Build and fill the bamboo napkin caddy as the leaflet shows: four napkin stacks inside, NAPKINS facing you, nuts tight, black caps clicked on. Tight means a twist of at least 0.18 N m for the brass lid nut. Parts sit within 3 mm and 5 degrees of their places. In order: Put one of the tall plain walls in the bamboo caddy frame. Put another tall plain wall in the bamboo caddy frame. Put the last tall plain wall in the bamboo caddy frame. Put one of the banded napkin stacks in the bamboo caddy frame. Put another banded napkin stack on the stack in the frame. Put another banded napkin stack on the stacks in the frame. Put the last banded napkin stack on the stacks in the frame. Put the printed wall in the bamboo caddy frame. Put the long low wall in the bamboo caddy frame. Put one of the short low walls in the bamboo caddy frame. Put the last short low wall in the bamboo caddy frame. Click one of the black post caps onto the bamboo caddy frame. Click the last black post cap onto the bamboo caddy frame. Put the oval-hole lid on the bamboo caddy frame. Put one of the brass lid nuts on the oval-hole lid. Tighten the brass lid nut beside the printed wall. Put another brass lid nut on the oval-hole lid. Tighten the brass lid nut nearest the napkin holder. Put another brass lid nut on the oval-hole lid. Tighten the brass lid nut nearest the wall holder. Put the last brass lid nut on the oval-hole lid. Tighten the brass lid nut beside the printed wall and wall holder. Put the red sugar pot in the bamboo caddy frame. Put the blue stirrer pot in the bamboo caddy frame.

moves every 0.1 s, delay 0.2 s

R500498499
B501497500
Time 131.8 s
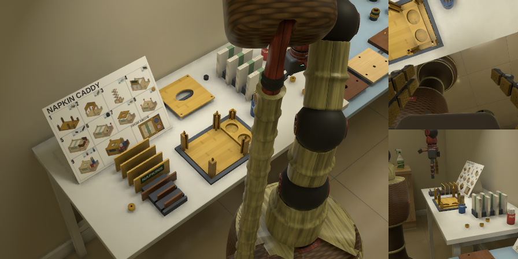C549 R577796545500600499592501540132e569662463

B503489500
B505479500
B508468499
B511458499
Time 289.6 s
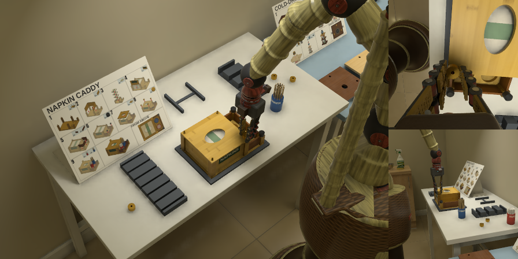C549 R541832532501600501435500576023e587672505

R501500499500555501500
R500500499500555501500
R500500499500555501500
R501500499500555501500
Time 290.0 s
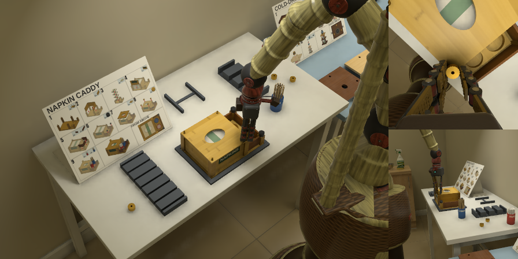C549 R542832532501600500511500599023e587672505

R501500499500555501500
R501500500500555501500
R501500500500555501500
R501500500500555502500
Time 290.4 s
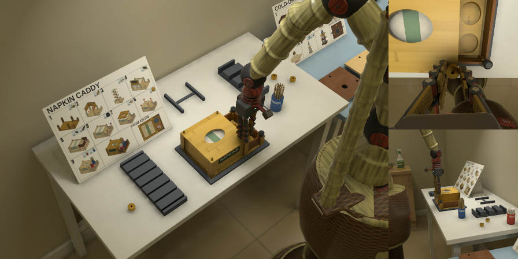C549 R542832532501600500580499560023e587672505

R501500500500555502500
R501500500500555501500
R500500500500555501500
R501500500500554501500
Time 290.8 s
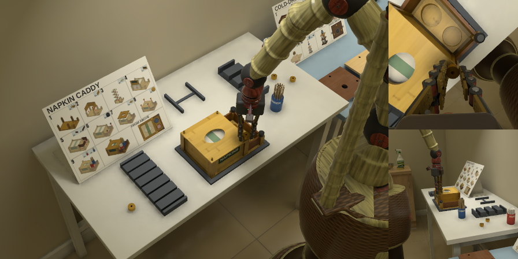C549 R542832532500600500598500482023e587672505

R501500500500554501500
R501500500500555501500
R501500501500555501500
R501499501501555501500
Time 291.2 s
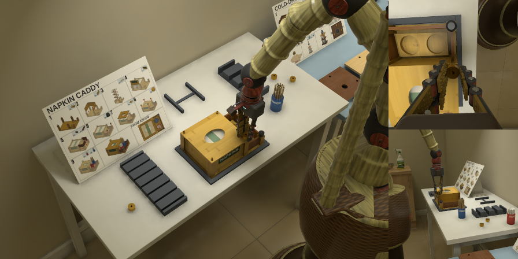C549 R541832532500600500555500416023e587672505

R501499500501552500500
R502499500500532500500
R502499500500511500500
hold
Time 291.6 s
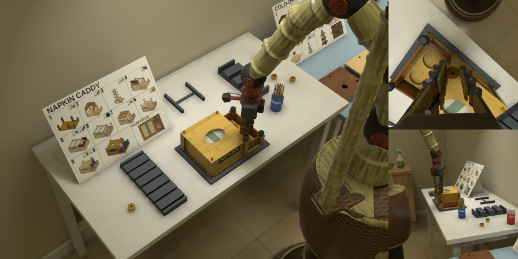C549 R541832532500600500478500403023e587673505

hold
R502500499500496500510
R502500499500489500509
R502500499501473500500
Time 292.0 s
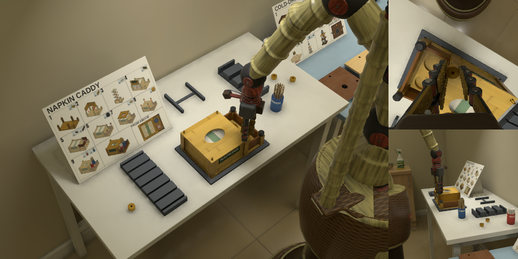C549 R541832532500600500468500405023e587673505

R501499499501457500500
R501498499500449500500
R501498500500448500500
R501498500500448500500
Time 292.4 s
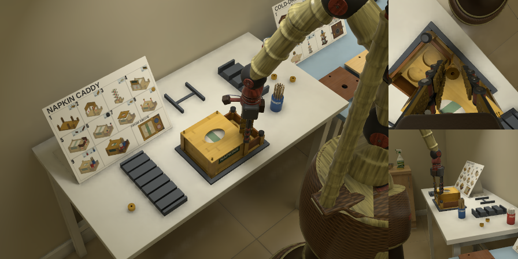C549 R541832532500600501506501400032e587673504

R501498500500448499500
R501498499500448499500
R501498499500448500500
R502499499500449500500
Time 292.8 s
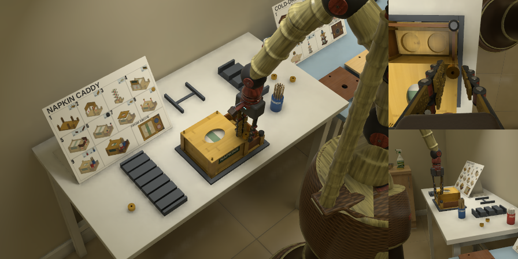C549 R541832532500600500574500433032e587673505

R502499500501449500500
R502498500501448500500
R501498500500448500500
R501498500500448499500
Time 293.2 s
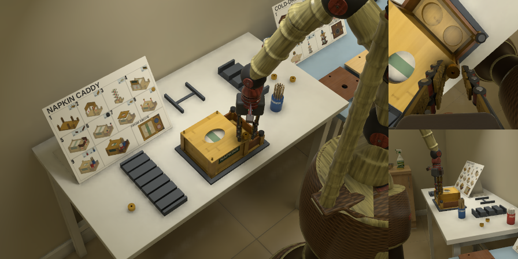C549 R541832532500600500600500504032e587673505

R501498500500448499500
R501498499500448500500
R502499499500448500500
R502499499501448500500
